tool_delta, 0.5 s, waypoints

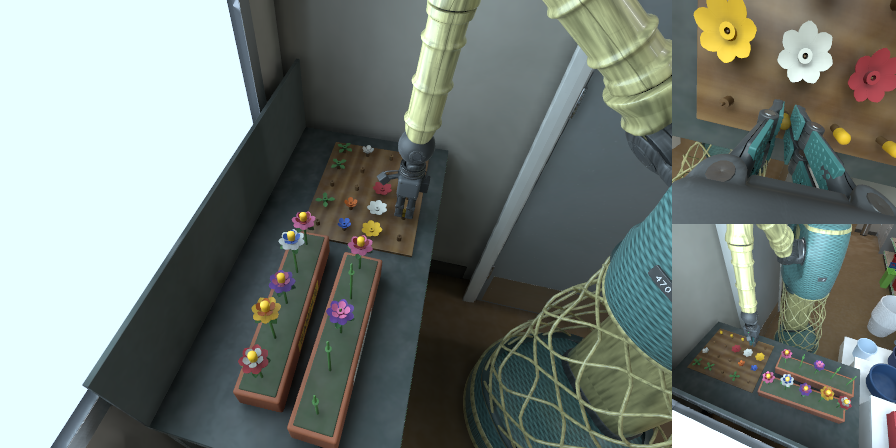R 179 862 752, -1 100 0, 27 0 96, 12. Base. Camera 912, -1 78 63, 100 2 0

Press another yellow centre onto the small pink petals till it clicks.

R502492467500500500488
